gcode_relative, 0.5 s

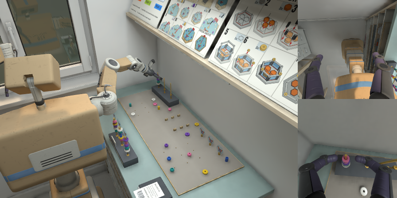R 460 -775 136, 8 -75 -66, -99 -10 0, 40, tips 0 -31 131, 0 26 131. L 398 97 320, 0 0 -100, 0 -100 0, 126, tips 0 75 146, 0 -74 147. Base. Camera -953 -87 1001, 77 -32 -56, -42 -91 -5

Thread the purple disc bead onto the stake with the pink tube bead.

T1 G91 G1 X-0.4 Y9.3 Z4.6 A0.0 B0.0 C0.0 S48.2
T2 G91 G1 X0.1 Y-0.5 Z0.0
